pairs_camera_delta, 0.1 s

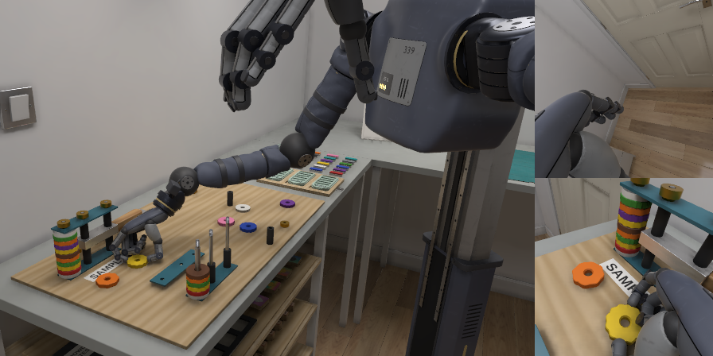R -300 200 1049, 2 99 -13, -99 0 -13, 25, tips 16 19 106, 16 75 107, 6 44 70, -10 40 62, -21 39 56. L 30 -73 377, -4 94 35, 96 -7 29, 96, tips 15 12 123, 21 -106 124, 4 -106 125, -13 -107 122, -28 -104 102. Camera 1423, 4 -94 -35

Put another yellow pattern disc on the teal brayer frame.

R: position x=+1 y=-2 z=-1 grip=-15 thumb thumb_x=+1 thumb_y=+7 thumb_z=-2 index index_x=+1 index_y=-7 index_z=-2 middle middle_x=+0 middle_y=+0 middle_z=-2 ring ring_x=+0 ring_y=+0 ring_z=-3 little little_x=+0 little_y=+1 little_z=-2 | L: position x=+0 y=+0 z=+0
